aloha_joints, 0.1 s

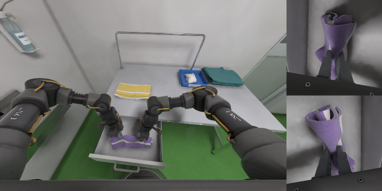R joints 71 8 -104 101 -62 -8 95, 353 13 739, -23 25 -94, -96 9 26, 13. L joints 80 28 -117 110 -55 -1 74, 366 154 739, -27 -20 -94, 96 -9 -26, 12. Torso joints 707. Base. Head 0 47. Camera 130 0 1403, 68 0 -73, 0 -100 0
[1.396, 0.489, -2.035, 1.915, -0.956, -0.013, 1.291, 0.11, 1.243, 0.144, -1.807, 1.756, -1.087, -0.137, 1.663, 0.12, 0.707, 0.000, 0.000, 0.000, -0.001, 0.822]

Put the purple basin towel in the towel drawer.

[1.388, 0.478, -2.035, 1.869, -0.952, -0.004, 1.262, 0.06, 1.237, 0.143, -1.813, 1.715, -1.078, -0.131, 1.626, 0.07, 0.707, 0.000, 0.000, 0.000, -0.003, 0.822]
